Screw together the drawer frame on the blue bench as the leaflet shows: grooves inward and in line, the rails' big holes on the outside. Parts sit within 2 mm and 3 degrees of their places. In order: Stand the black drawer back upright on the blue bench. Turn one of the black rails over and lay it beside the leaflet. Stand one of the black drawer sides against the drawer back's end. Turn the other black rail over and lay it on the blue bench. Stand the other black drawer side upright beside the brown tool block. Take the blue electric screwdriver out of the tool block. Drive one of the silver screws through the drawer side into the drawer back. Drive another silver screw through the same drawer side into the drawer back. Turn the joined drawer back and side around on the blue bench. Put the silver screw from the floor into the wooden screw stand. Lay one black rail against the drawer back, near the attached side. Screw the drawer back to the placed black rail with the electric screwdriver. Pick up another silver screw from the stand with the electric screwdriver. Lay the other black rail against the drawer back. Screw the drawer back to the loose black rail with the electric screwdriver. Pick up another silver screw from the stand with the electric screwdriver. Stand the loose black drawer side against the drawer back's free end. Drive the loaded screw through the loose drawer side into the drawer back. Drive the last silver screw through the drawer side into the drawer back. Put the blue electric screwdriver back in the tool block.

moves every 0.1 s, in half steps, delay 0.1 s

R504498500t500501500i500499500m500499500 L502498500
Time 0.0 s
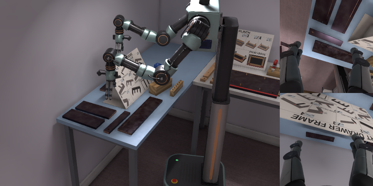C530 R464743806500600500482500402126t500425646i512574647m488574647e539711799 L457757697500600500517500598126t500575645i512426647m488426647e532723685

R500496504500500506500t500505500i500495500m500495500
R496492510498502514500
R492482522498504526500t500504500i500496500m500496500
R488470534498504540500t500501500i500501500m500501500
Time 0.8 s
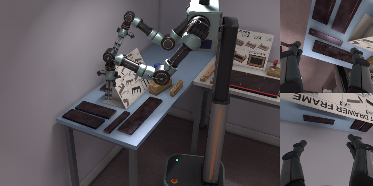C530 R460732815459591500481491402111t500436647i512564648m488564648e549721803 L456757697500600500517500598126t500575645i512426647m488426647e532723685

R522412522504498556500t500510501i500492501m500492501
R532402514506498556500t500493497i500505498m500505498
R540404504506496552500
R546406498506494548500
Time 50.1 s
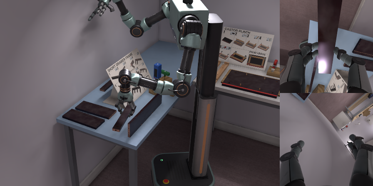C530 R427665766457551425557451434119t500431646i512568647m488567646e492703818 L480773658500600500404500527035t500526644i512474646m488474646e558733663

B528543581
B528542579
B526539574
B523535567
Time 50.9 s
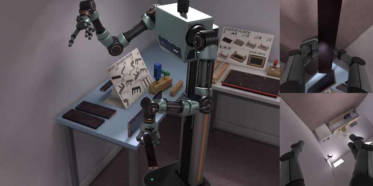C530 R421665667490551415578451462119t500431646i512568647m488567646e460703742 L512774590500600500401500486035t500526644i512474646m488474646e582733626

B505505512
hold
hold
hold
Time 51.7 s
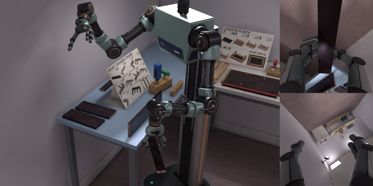C530 R422665658494550414580451466119t500431646i512568647m488567646e458703733 L517773584500600500402500482035t500526644i512474646m488474646e585733622

R516558496502484486500t500512500i500488500m500488500 L480506556516528514500
R522578494500478482500t500510500i500488500m500488500 L472506578522540520500
R530594494500472478500t500506500i500488500m500488500 L468506592526546526500
R536598492498470476500t500504500i500488500m500488500 L466502596526548530500t500462481m500533486
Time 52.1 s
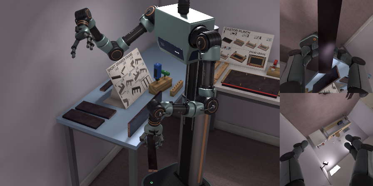C530 R425676656507552415579445473096t500442646i512556647m488556646e461708734 L513775594492599511400492500035t500526644i512474646m488474646e585734626

R542602494496470472500t500505500i500488500m500488500 L466496598526548534500
R544598496494474472500t500507500i500495500m500495500 L468490596526546536500
R548598502492474470500t500508500i500495500m500495500 L470484596524546538500
R550596506488476468500t500509500 L472478594524544542500
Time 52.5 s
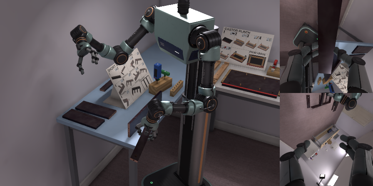C530 R434697654534545418570430491077t500448646i512543647m488543646e469716737 L505775615477591535410467529035t500526644i512474646m488474646e586736634

R552596512484480466500t500501500i500497500m500497500 L472470592524540546500
R556596514482482466500t500515498i500486498m500486498 L476464590522536548500
R560596518480486464500t500503500i500499500m500499500 L476456588520534550500
R562594524476490462500t500513498i500492499m500492499 L478452584520532552500
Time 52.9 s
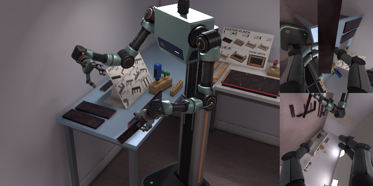C530 R444717656555526421552415509065t500456646i512538646m488538646e478724741 L498769634464574557437436544035t500526644i512474646m488474646e587737642

R560592530476496460500t500497500i500506501m500506501 L480446578520528554500
R560588532476502460500 L484444572518522556500
R558584534476506462500 L486442562516518554500
R554578536478510464500 L488444554514514550500
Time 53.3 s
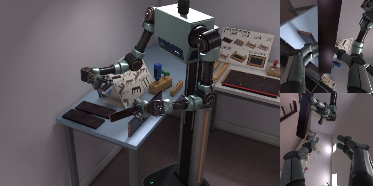C530 R457735662561495421525407526059t500461645i512537647m488537646e491731746 L493758651454550573476413543035t500526644i512474646m488474646e588738650

R540556528484510472500 L492454540510510538500
R526536520490508482500 L496470526508506526500
R512516510496504492500 L498484510504502514500
L500494502
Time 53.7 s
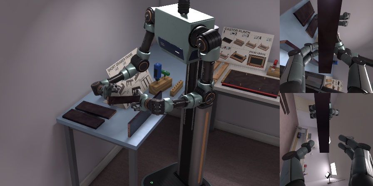C530 R465748668552473419508407537063t500459645i512540647m488540647e500735749 L491748660448530580505407537035t500526644i512474646m488474646e588737656

hold
hold
hold
hold
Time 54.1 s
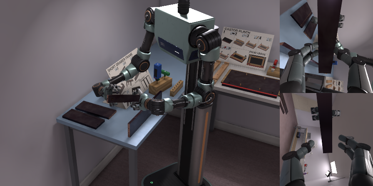C530 R465748668552472419507407537063t500459645i512540647m488540647e500735750 L491747660448528580507407537035t500526644i512474646m488474646e588737656

hold
hold
hold
R502498502
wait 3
R506496494t500503500i500498500m500498500
R512494486t500513499i500490499m500490499
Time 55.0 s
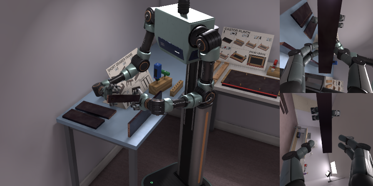C530 R465748668552472419507407537063t500459645i512540647m488540647e500735750 L491747660448528580507407537035t500526644i512474646m488474646e588737656

R520490472t500505500i500496500m500496500
R526486462t500516497i500487498m500487498
R530484458500500502500t500495500i500503500m500503500
R532484460t500494501
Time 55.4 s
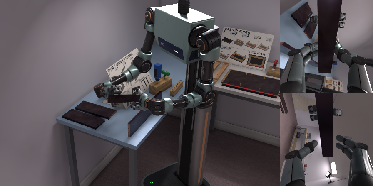C530 R469746662552472419507407537042t500471644i512531646m488531646e503735747 L491747660448528580507407537035t500526644i512474646m488474646e588737656

R524486468m500507501
R516490480 Lt500463482i500534485
L502498502
R504498498
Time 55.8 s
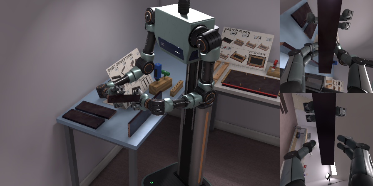C530 R473744656552473419508407537057t500463646i512536646m488536646e507736743 L491747660448528580507407537035t500526644i512474646m488474646e588737656

hold
Rt500505500i500495500m500495500
hold
Rt500505500m500495500
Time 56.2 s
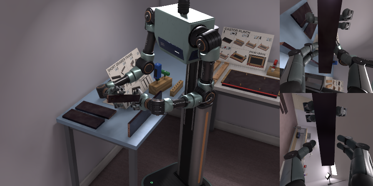C530 R473744656552473419508407537053t500464646i512535646m488535647e507736743 L491747660448528580507407537035t500526644i512474646m488474646e588737656

Rt500505500i500495500m500495500
Rt500505500i500495500m500495500
Rt500505500i500495500m500495500
Rt500505500i500495500m500495500
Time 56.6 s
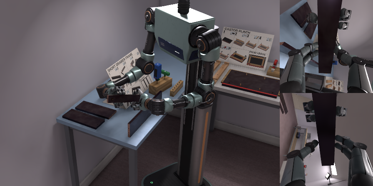C530 R473744656552473419508407537042t500470646i512529646m488529647e507736743 L491747660448528580507407537035t500526644i512474646m488474646e588737656

Rt500505500i500501500m500499500
Rt500508498i500494499m500494499
Rt500524491i500482495m500481495
Rt500536481i500470489m500470488
R502498502t500539478i500467487m500467486
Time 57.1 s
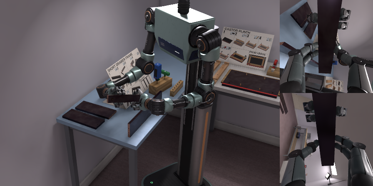C530 R473744656552473419508407537036t500474645i512528646m488527647e507736743 L491747660448528580506407537035t500526644i512474646m488474646e588737656

Rt500539479i500467487m500466486
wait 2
Lt500480493i500518494m500518494
L502498500500500500500t500499500i500501500m500501500
Lt500501500i500499500m500499500
Lt500502500i500497500m500497500
Lt500503500i500497500m500497500
Lt500508500i500491500m500492500
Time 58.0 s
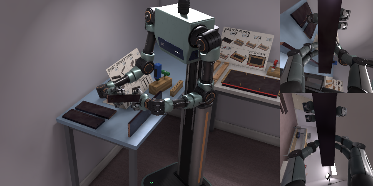C530 R473744656552472419508407537035t500475645i512527646m488527646e507736743 L491747660448528581507407536040t500529645i512472647m488472646e588737656

Lt500511501i500490500m500490500
Lt500508501
hold
Lt500502500m500498500
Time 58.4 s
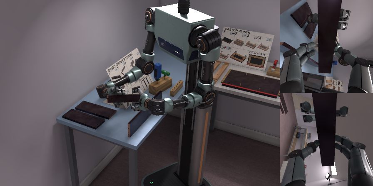C530 R473744656552473419508407537035t500475645i512527646m488527646e507736743 L491747660448528581507407537060t500539645i512462647m488462646e588737656

L506498498t500501500
L510494490
L518490478
L526486464
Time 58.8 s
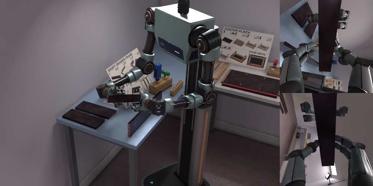C530 R473744656552473419508407537035t500475645i512527646m488527646e507736743 L492747659448528581507407537062t500540645i512461647m488461646e589737655

R506500504504496504500 L532484454
R512504512512492510500 L534482452
R518508524520486520500 L530482458
R524512534528482528500 L520486472
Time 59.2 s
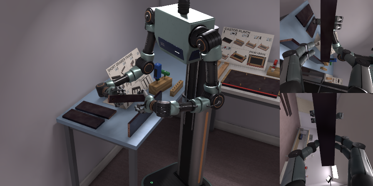C530 R475745657556480420511406532035t500475645i512527646m488527646e507736744 L498744649448528581507407537062t500540645i512461647m488461646e597736643

R524516544534482534500 L512492486
R520520552538482536500
R512520554540486534500
R506520556542488534500
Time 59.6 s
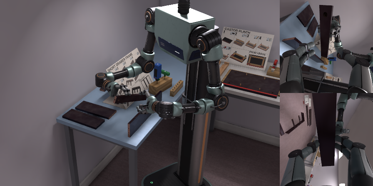C530 R479750667567514427532406511035t500475645i512527646m488527646e508736750 L500742646448528581507407537062t500540645i512461647m488461646e601735636

R500518558542492536500
R494516560544496536500
R488510562544500536500 L502498500
R484504564544504536500
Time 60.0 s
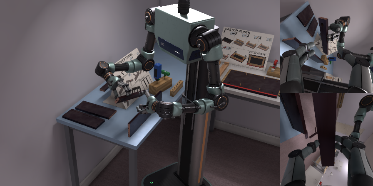C530 R478755679561551440554417485035t500475645i512527646m488527646e508736757 L500743646448528581507407537062t500540645i512461647m488461646e601735636

R480502566542508536500
R480502564538510534500
R488514562534512532500
R500536558528512526500
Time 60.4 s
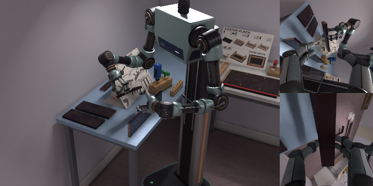C530 R473757693541580456571442460035t500475645i512527646m488527646e509736763 L500742646448528581507407537062t500540645i512461647m488461646e601735636

R516560554520510520500i500466486m500466486
R528576552516508518500
R536584556516506518500
R540584562518502518500
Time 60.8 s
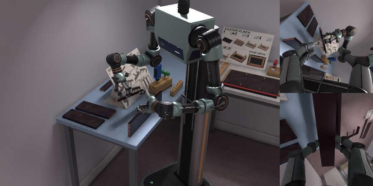C530 R476771704525591466575460447035t500475645i512527646m488527646e520735770 L500742646448528581507407537062t500540645i512461647m488461646e601735636

R542576568518498518500
R546570574520496518500
R548562578520494518500
R552556584522490516500
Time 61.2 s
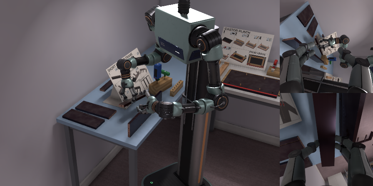C530 R484786718513597479580477444035t500475645i512527646m488527646e538731778 L500742646448528581507407537062t500540645i512461647m488461646e600735636

R552546584524488516500
R550538582524486516500
R542528570520486514500
R532518552514490508500
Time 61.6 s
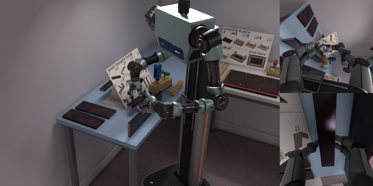C530 R494796736503600495586495450035t500475645i512527646m488527646e554723784 L500742646448528581507407537062t500540645i512461647m488461646e600735636

R518508530508494504500
R508502514
hold
hold
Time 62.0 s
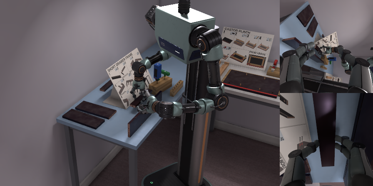C530 R497798742500600500588500453035t500475645i512527646m488527646e559719786 L500742646448528581507407537062t500540645i512461647m488461646e600735636

hold
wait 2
R500506500
R500516500502500500500
R500528498
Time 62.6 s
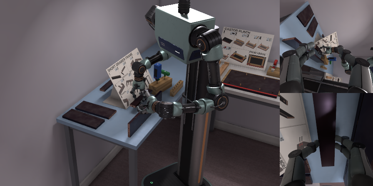C530 R497798741500600500588500453035t500475645i512527646m488527646e559719786 L500742646448528581507407537062t500540645i512461647m488461646e600735636

R500538498502500500500
R498540498
R498536500502498498500
R500528500
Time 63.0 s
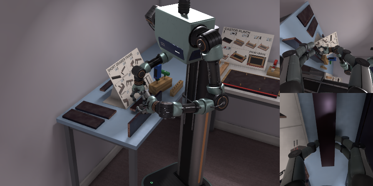C530 R497806741500600502588500453035t500475645i512527646m488527646e559721782 L500742646448528581507407537062t500540645i512461647m488461646e600735636

R500520500502500500500
R502512500
R502506502
hold
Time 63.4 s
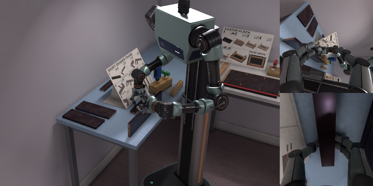C530 R497811741501600503588500453035t500475645i512527646m488527646e558723780 L500742646448528581507407537062t500540645i512461647m488461646e600735636

hold
hold
R500500500500500500500
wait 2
Rt500538481
R500500500500500500500
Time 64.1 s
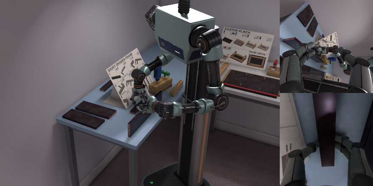C530 R497811741501600502588500453035t500475645i512527646m488527646e558723780 L500742646448528581507407537062t500540645i512461647m488461646e600735636

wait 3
Rt500528488i500475491m500475491
Rt500509498i500492499m500492499
Rt500499500i500501500m500501500
Rt500498500i500502500m500502500
Rt500498500i500504500m500504500
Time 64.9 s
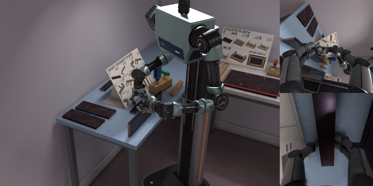C530 R497811741501600502589500453038t500472645i512528647m488528646e557723781 L500742646448528581507407537062t500540645i512461647m488461646e600735636

Rt500496500i500504500m500505500
Rt500490500i500508500m500511500
Rt500489500i500506500m500511500
Rt500493500m500511500
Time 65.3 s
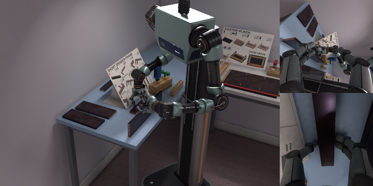C530 R497811741501600502588500453051t500466645i512534647m488534646e557723780 L500742646448528581507407537062t500540645i512461647m488461646e600735636

Rt500498500i500502500
R502496502
R502488502
R500476502502502500500m500498500
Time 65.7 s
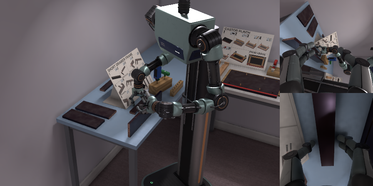C530 R497810741501600502588500453060t500461645i512536646m488542646e557723781 L500742646448528581507407537062t500540645i512461647m488461646e600735636

R498460498500506498500m500495500
R494452490498514496500t500494500i500507500m500501500
R484462476496532488500t500486500i500515500m500511500
R474476462496550482500t500478500i500523500m500521500
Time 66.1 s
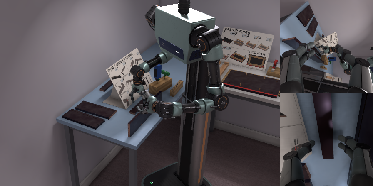C530 R496803740503600501585498447064t500459645i512539647m488540646e557722782 L500742646448528581507407537062t500540645i512461647m488461646e600735636

R464486450498562476500t500480500i500520500m500520500
R460488444500568472500
R456482444504568470500
R452474444506570468500
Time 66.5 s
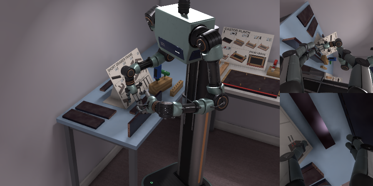C530 R489799729520598495552485416106t500438646i512561647m488561647e544730778 L500742646448528581507407537062t500540645i512461647m488461646e600735636

R448470446506566472500
R446470442504564478500
R440476434500562486500
R436484426496560496500
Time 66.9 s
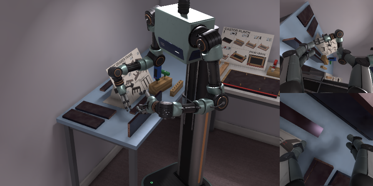C530 R478794716534593486504483402108t500437646i512562647m488562646e526735770 L500742646448528581507407537062t500540645i512461647m488461646e600735636

R434490420492560502500
R434490420490558506500
R432486420488556506500
R430482420484556504500
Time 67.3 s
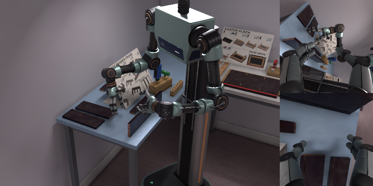C530 R464792699523592468464478409108t500437646i512562647m488562646e518737762 L500742646448528581507407537062t500540645i512461647m488461646e600735636

R430478420482558502500
R432474422482556500500
R432466422480556498500
R432464424478554496500
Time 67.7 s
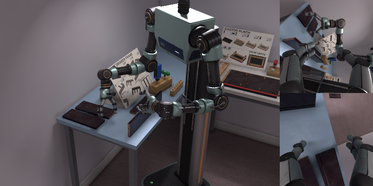C530 R449787682507587451432468434108t500437646i512562647m488562646e513737754 L500742646448528581507407537062t500540645i512461647m488461646e601735636

R434464432478548496500
R436472448486538498500
R440494480502518502500
R446518514520496508500
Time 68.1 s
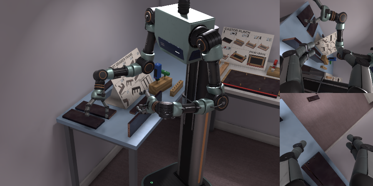C530 R435781669492581442415464462108t500437646i512562647m488562646e508736746 L500742646448528581507407537062t500540645i512461647m488461646e601735636

R450536548536476512500
R454544568544464512500
R458540580548460510500
R458532588550458506500
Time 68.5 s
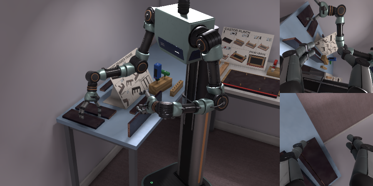C530 R424789679494593463426471439108t500437646i512562647m488562646e497733742 L500742646448528581507407537062t500540645i512461647m488461646e601735636

R460522588548460502500
R464514582544464500500
R476506562532474498500
R486500544522482498500
